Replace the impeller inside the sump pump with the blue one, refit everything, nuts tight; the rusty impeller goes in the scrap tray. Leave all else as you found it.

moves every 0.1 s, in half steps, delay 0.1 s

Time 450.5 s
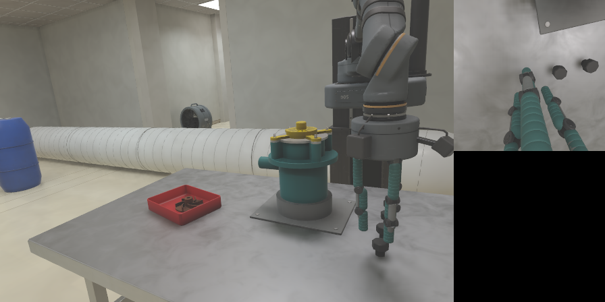C514 R564572370500600500503500600042e579461413

hold
hold
R500508500
R501518498
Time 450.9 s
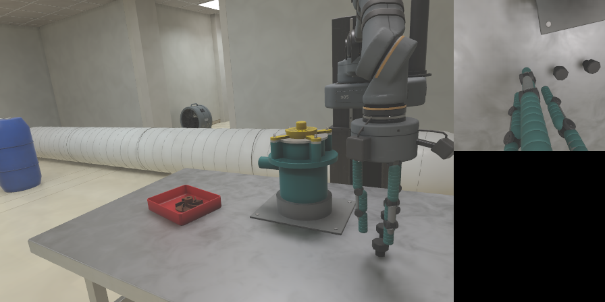C514 R564572370500600500503500600043e579461413

R501524498
R500526500
R502522501
R500516500
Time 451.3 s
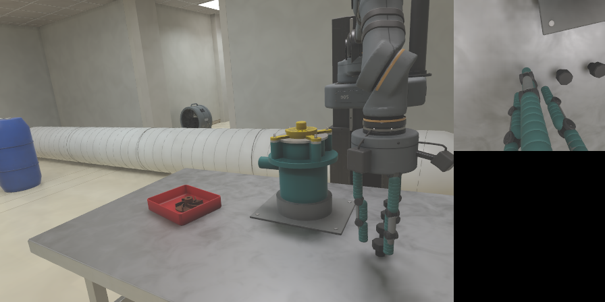C514 R564578370500600500503500600042e579465412

hold
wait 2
R500500500
R500500500500500500474
hold
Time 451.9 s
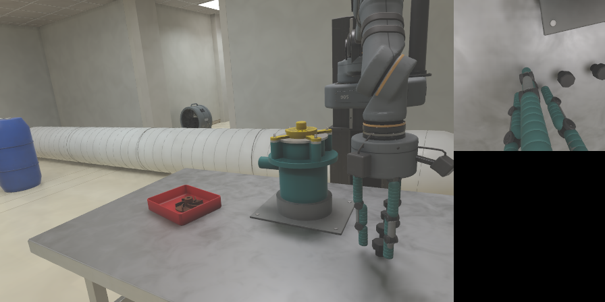C514 R564579370500600500503500600043e579466411

hold
hold
hold
hold
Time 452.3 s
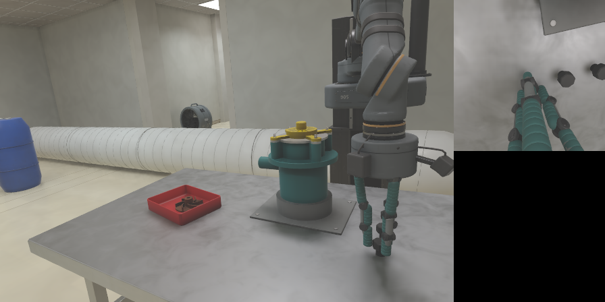C514 R564579370500600500503500600026e579466411

hold
hold
R500498500500498500500
R500488500500488500500
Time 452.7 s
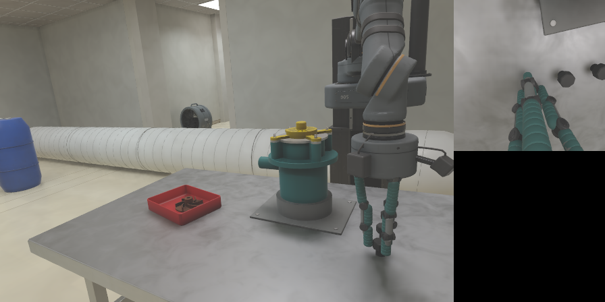C514 R564579370500600500503500600025e579466411

R500470500500472500500
R498442504500448500500
R494414508500426500500
R488396516501416498500
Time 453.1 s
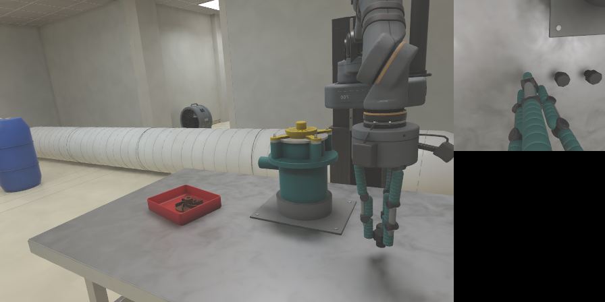C514 R564572370500600500481500598025e579461413

R481388524503412499500
R471388535503408499500
R464392545501408498500
R456402556501408498500
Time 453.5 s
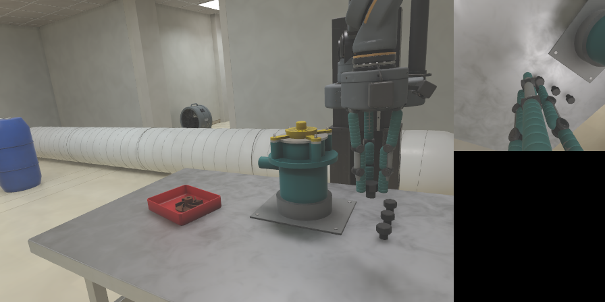C514 R560549375499600499424500565025e578445423

R449410566503408499500
R443422574503408499500
R438434581503408499500
R432446587503408499500
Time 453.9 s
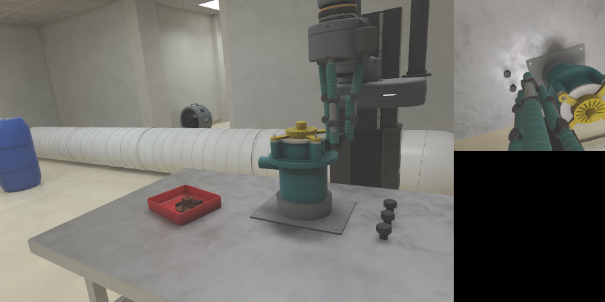C514 R549529389499600499400499501025e572432439

R430460590503408499500
R430478592503410499500
R431494589501410498500
R446510567501412498500
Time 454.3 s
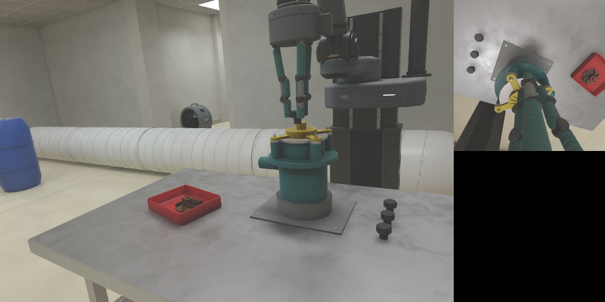C514 R534520408500600499422499437025e564426455

R464522545500420500500
R482526522502442501500
R494520508502466501500
R497510501500484500500
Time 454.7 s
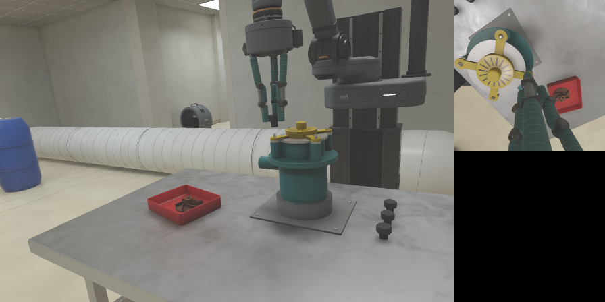C514 R525523419500600500469500405025e558426462

hold
hold
hold
R502504501
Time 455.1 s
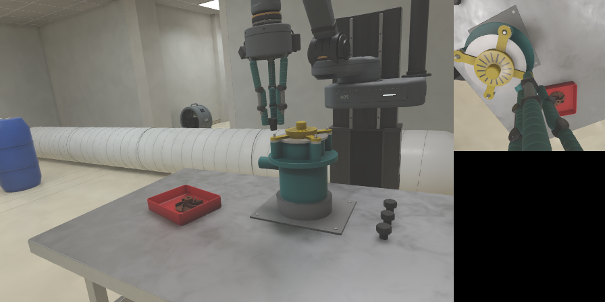C514 R525525419500600500476500403025e557427461

R502506501
R502510501
R502514501
R500514500
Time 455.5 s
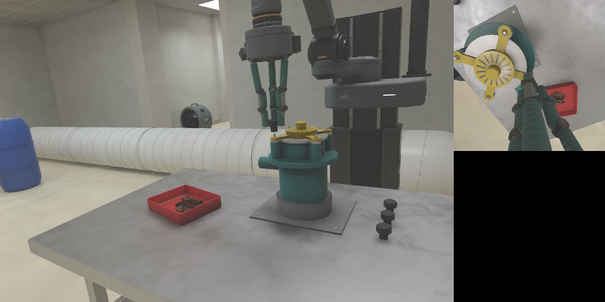C514 R525526419500600500475500403025e557427461

R500512500500504500500
R500506500502522501500
R500504500502546501500
R500504500500576500500
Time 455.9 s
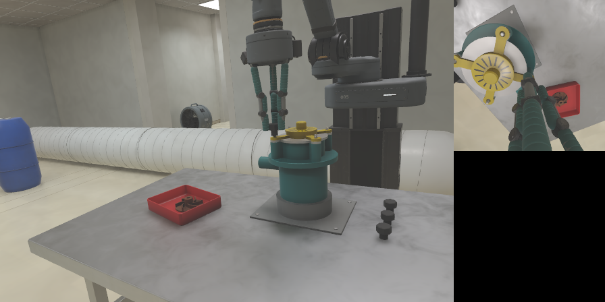C514 R525528419500600500469500405025e557427460

R500504500502602501500
R500504500502612501500
R500504500502614501500
R500504500502614501500
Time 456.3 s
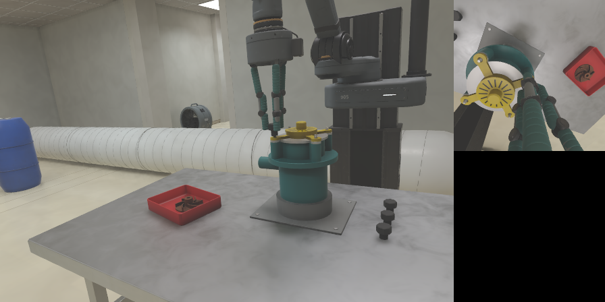C514 R525528419500600500415500447025e558427459

R502504501502616501500
R502504501503616499500
R502504501503614499500
R502504501503614499500
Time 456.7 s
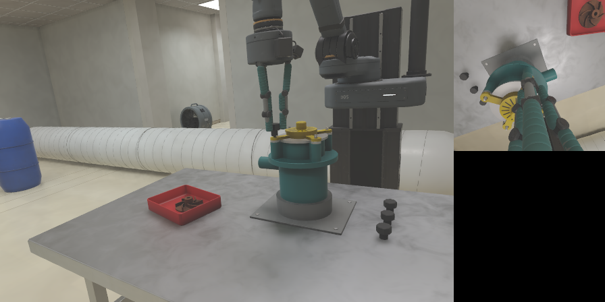C514 R525528419500600499404500529025e560426458

R502504501503616499500
R502504501503614499500
R502504501503616499500
R502504501503616499500
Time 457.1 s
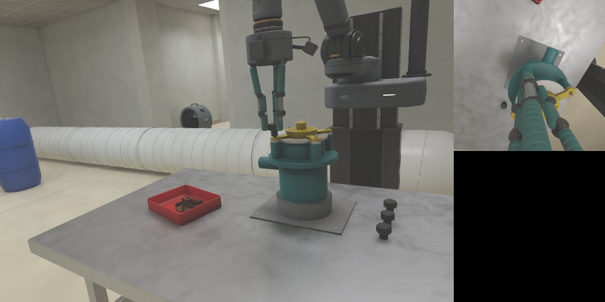C514 R525528419500600500459500591025e562427456

R502504501501614498500
R503504499501614498500
R503504499503616499500
R503504499501616498500
